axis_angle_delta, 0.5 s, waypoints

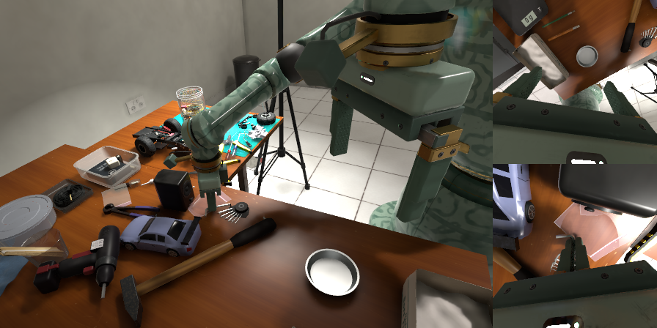R 710 -149 20, 7 0 -100, -10 -100 -1, 4. L 547 177 307, 0 0 -100, 0 -100 0, 110. Camera 729 372 495, -18 -80 -57, -96 28 -8

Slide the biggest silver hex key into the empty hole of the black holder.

right position: 0.0 0.0 -0.6; gripper: 0.1
left position: 0.0 0.0 0.0
